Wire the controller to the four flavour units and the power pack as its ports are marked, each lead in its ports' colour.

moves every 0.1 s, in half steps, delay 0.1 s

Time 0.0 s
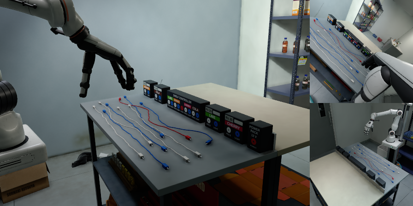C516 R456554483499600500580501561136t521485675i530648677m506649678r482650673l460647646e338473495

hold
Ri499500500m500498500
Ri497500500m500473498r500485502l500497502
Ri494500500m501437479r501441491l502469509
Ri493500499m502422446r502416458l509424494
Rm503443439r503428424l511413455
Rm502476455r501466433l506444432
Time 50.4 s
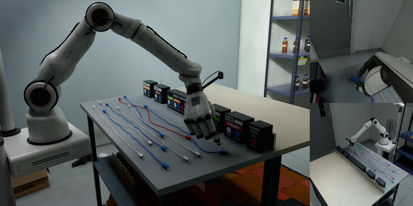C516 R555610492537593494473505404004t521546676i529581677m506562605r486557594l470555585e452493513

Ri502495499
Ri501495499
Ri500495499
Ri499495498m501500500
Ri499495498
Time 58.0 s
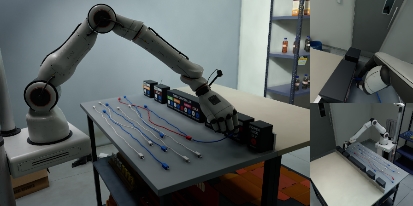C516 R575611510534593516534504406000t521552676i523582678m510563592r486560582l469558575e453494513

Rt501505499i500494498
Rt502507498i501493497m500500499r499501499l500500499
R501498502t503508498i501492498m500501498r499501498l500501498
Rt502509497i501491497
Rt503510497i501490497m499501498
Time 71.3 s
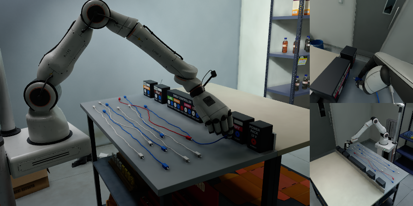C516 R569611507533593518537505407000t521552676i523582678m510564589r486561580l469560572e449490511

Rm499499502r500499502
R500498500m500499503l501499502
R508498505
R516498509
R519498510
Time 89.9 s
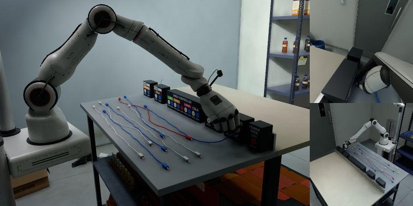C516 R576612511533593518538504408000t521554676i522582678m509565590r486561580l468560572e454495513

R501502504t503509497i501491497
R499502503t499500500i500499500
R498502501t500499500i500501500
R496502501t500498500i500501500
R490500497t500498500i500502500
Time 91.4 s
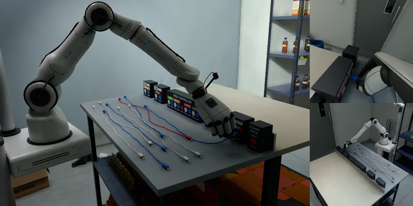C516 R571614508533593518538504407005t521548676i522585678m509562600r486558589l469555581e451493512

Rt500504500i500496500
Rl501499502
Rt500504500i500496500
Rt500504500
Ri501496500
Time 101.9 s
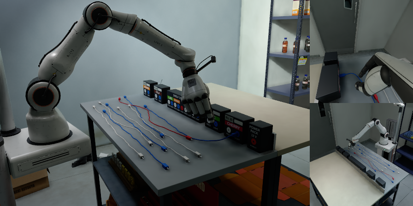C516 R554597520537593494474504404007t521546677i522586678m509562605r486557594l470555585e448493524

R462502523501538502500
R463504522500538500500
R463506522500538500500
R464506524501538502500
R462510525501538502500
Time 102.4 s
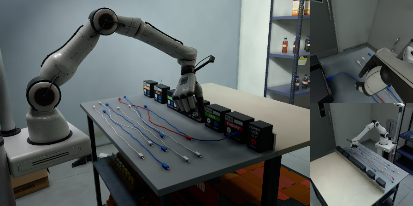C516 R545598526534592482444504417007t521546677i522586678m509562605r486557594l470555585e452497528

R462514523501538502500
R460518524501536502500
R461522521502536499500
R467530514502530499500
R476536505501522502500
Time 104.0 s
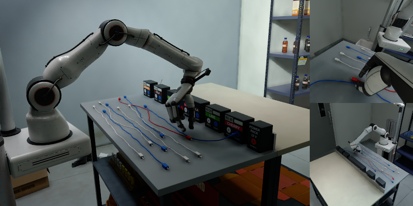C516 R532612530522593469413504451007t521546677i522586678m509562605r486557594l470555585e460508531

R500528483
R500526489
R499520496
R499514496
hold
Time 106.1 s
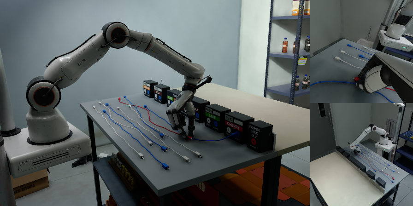C516 R532617526521593469413504451000t521552677i522581679m509562597r486557587l470557578e461509530

R505450490500490500500t501510497i502490497m500500496r500501496l500501497
R512444481499480498500m500500496r500501496l500501497
R517446472499470498500m500501497l500501498
R523452464500468500500t501511497i501489497m500501497r499502498l500501498
R527460458498466501500t501513496i501488496m500501497r499502498
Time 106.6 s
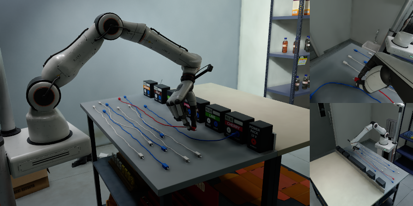C516 R537603520528593475425505434000t521552677i523581679m509563592r486559582l469558574e454499526

R529472457497466499500t502514496i502487496m500501498l500501499
R531478458497464499500t502515495i503486495r500502498
R531484458497464499500t502517495i503485495m500501499
R531488458499464498500m500500499l500500499
R531492457499466498500
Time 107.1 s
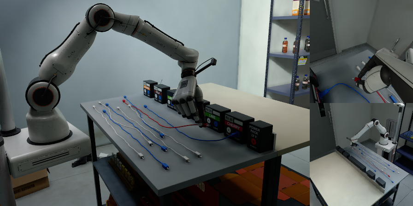C516 R546598510535593486451505413000t521552677i523581679m509564589r486561580l469559573e449492520

R531492458499466498500
R532496460497464499500
R532498460497464499500
R531502458500464500500
R534502460499466498500
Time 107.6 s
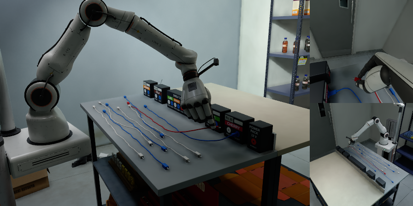C516 R554598500537593496480504402000t521552677i523581679m509564589r486561579l468559572e445488515

R537504461499466498500
R537508463499466498500
R539512462499466498500
R544516462499464498500
R548522467501466497500
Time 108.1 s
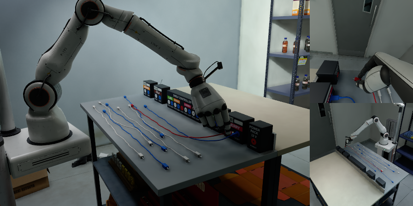C516 R567601490535593510517504402000t521552677i523581679m509564589r486561579l468559572e446488507

R548528475501468497500
R545534483499474498500
R538534492499482496500
R528526500500490496500
R517518504
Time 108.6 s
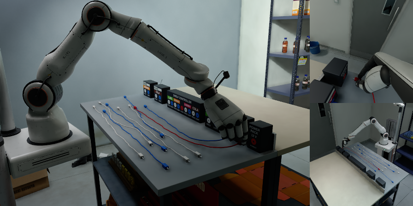C516 R578610486533593518538505408000t521552677i523581679m509564589r486561579l468559572e453493502

R508508504
R501502502t502514496i501487496
Rt502510497i501490497
Rt502509498i501492498m500500501r500500501l501500501
Ri501491497m500499502r500499502l501499502
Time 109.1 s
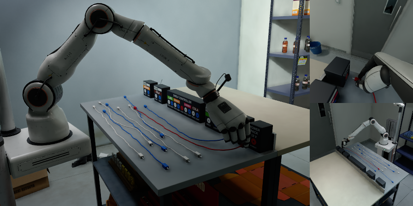C516 R579612487533593518538505407000t522552677i523581679m509564589r486561580l468559572e455495503

R499496503m500499503
R507496506500502500500t501509497
R512496510500506500500
R516498513500506500500
R516496513500506500500t500511497l501500501
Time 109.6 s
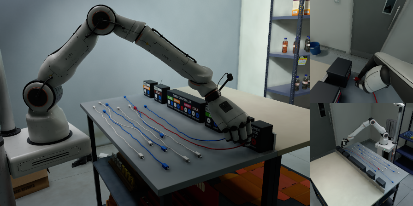C516 R582611489534593517535505406000t522551677i522581679m509563592r486560581l469558574e457497504

R514496508t501512497i502490497m500500499l501500500
R508496505t500511497i501491497
R506496504t500510498i501491498
R504496505
R503498503m500500501
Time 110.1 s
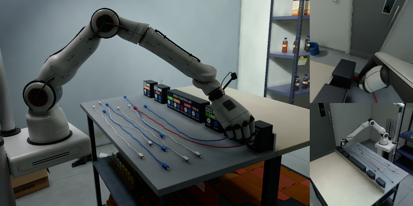C516 R585611490534593516533505406000t521552678i522581680m509563591r486560582l469558574e459499505

R503498503t501509497l500500501
Rt502510496i502489496
R501498502t502511496i502488496m500501499r500500499l500501499
Rt502513496i502487495m500501498
Rt502514496i502486496r499501498
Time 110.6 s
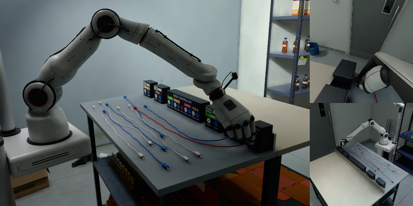C516 R585611490534593516533505406000t521552677i522581679m509564591r486560581l469559573e459499505

Rt503518495i503483494
R501498502t503522493i503479493m500500499
R501496504i504478492l501500499
R504496505
R505496507m500500499
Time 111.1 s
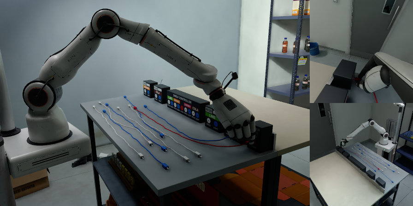C516 R585611490534593516533505406000t520553677i522581679m510564590r485561580l469559573e459499505

R507496506
R507496508
R506496511
R506496511
R507496508
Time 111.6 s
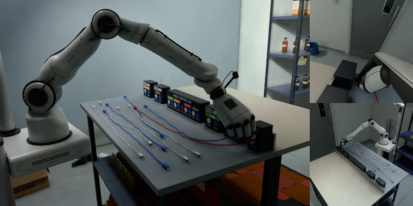C516 R586610491533593516532505406000t520553677i523581679m510564589r485561580l469559572e459499505

R508496505
R510500505t506521493
R510504505
R507504508
R506502511
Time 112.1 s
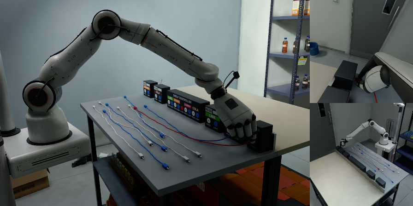C516 R586610491533593516532505406000t519554677i523581679m510564589r485561580l469559572e460500505

R506500511
R508498510
hold
hold
hold
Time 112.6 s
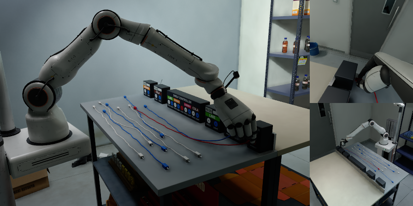C516 R586610491533593516532505405000t519554677i523581679m510564589r485561580l469559572e460500505

R507502508
R509504507t508521493
R510506509
R512506510t505521493
R512506510
R512506510
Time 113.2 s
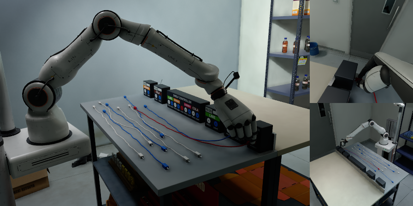C516 R587611491533593516532505405000t517554677i523581679m510564589r485561580l469559572e460501505

hold
hold
hold
R511504513499506498500
R510502515499512498500
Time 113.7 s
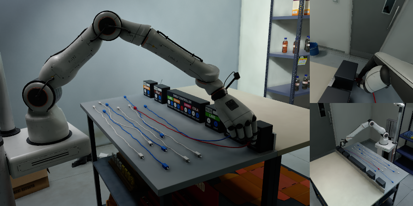C516 R587611491534593516532505405000t517554677i523581679m510564589r485561580l469559572e461501506

R510502515501514497500
R510502515501512497500
R510504515
R512506515500500500500
R513504512
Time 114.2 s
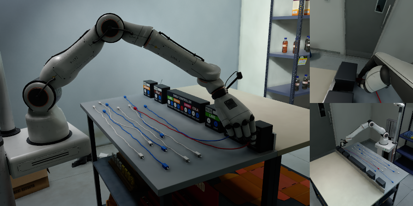C516 R587611491536593511521504402000t515556676i522583680m510564589r485561580l469559572e462503508

R515502511
hold
R513504512
hold
hold
R504500505t505509497i502488496
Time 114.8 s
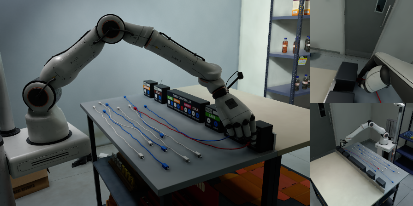C516 R587611491535593511521504402000t514556676i522583680m510564589r485561580l469559572e463504508

R496498500t500499500i500499500l500500501
Ri500501500l500500501
R496500500t500499500i500502500l501500500
R490500495500490500500t500498500l501500499
R481500490500482500500t500497500i499502500
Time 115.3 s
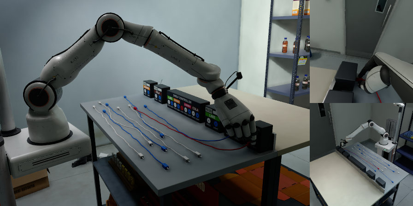C516 R587611491535593513524504403000t514554676i523585680m510564589r485561580l469559572e461501507

R474500486500478500500t503494500i499504499m500497504r500497504l501498503
R474500486502480499500t505495501i499502499m500499505r501496505l501496505
R484506491502488499500t506496501i500500499m499498511r501497510l500499506
R490514495m499501507l501499504
R493512498m499500505r500500506
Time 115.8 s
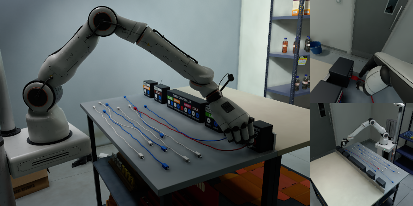C516 R582614489533593518537505407005t520547677i522587679m509562599r486557589l469557578e457497503

R497502499t501500500i500498500m500500503l501500502
Rt501500500m500500503r500500503l500500502
Rm500500503l500500502
Rt501504500i501496500m500500504r500500502l501499505
Rt501506500i501493500
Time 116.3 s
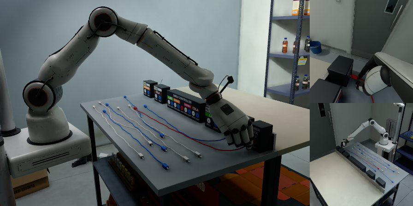C516 R582614489533593518537505407005t521547677i522585679m509562603r486557593l469556581e457497503

Ri501493500
Rt500505500i500493500
Rt500505500i501492499
Rt499505500i500496499
Rt500505499i501492498
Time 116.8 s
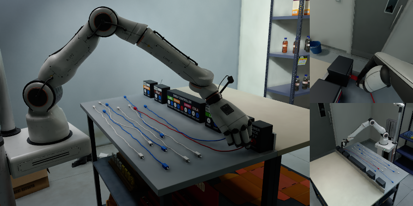C516 R582614488533593518537505407000t521554678i523577679m509562605r486557594l470555585e457497503

Rt501512496i502485495m500500497r500500497l500501497
Rt502519493i504477492m500499495r500500496l501500496
Rt502522492i504476491r500500496l501500496
Rm500500495r500500496l501501496
Rm500500495r500500496l501501496
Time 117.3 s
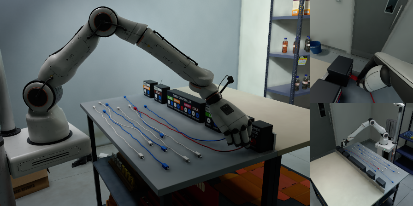C516 R582614488533593518537505407000t521555677i523575679m509561600r486557589l471556580e457497503

Rr499500496
Rm500500496r499501496l500501497
Rm500500496r500501496l500500497
Rm500500496r500501496l500501497
R498496501m500501496r500501497l500501497
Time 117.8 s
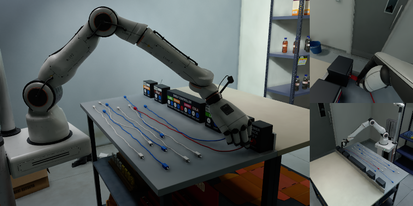C516 R582614488533593518537505407000t521555677i523575679m509561593r486557583l470557576e457497503

R501494502
R503492503m500502498r499502498l500501498
R505492507
R507492508
R510492509m500501499r500502499l500501500
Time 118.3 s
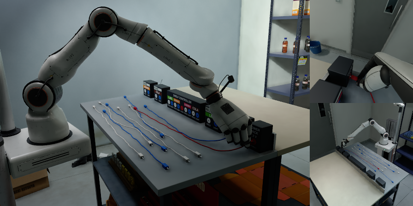C516 R582614489532593518537505407000t520555677i523576679m509563590r486559580l469559572e458498504

R512492510
R513494512
R512492515
R513492517
R516490515
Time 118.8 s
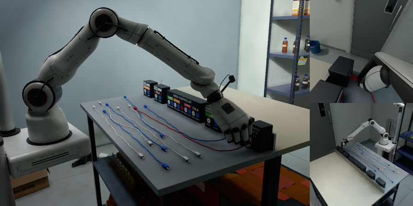C516 R582614489532593517536505407000t519556677i523576679m509564589r486561580l469560572e458498504

R518490513
R519492512
R520496514
R514500514
R515500518
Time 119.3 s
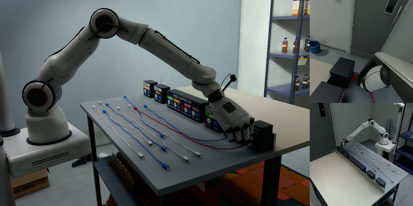C516 R583613489532593517536505407000t518556677i523577679m509564589r486561580l469560572e459499504

hold
R514498516
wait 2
R505498507t505517494i504479492m500499501r500500501l501499501
R496498500t504506497i501493497m500497505r500497504l501498505
R496500500t503495500i500505499m500499509r500499507l501497509
R498498501499498498500t502490500i498513500m500499509r500498508l501497509
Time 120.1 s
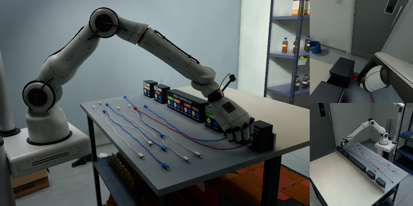C516 R583613489533593518537505407000t519556676i523577679m509563590r486560581l469559574e458498504

Rt502489501i499512500m500500506r500499505l501498506
R498494501i499508499m500500503r500500503l501499504
R501488508t500498500i500500499m500500503r500500503
R504474516m500500503
R487462518500506500500t500501500m500500503r500500503
